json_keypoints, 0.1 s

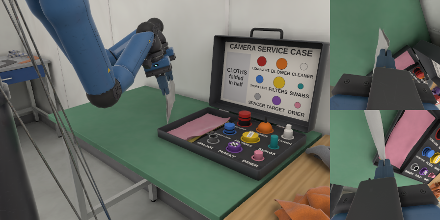R 454 12 163, 20 -13 -97, 80 -55 24, 2. L 567 176 161, 20 -13 -97, 80 -55 24, 2. Base. Camera -44 -935 498, 43 83 -36, 88 -48 -6
{"right": {"points": [430.6, 27.8, 279.0, 445.4, 17.9, 159.8, 463.3, 5.6, 165.2]}, "left": {"points": [543.5, 192.1, 277.6, 576.0, 169.8, 163.7, 558.2, 182.1, 158.4]}, "base": [0.0, 0.0, 0.000]}

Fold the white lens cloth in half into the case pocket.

{"right": {"points": [430.6, 27.4, 279.0, 446.4, 16.9, 160.1, 462.4, 5.9, 164.9]}, "left": {"points": [543.6, 191.7, 277.7, 575.1, 170.0, 163.5, 559.1, 181.1, 158.8]}, "base": [0.0, 0.1, 0.000]}
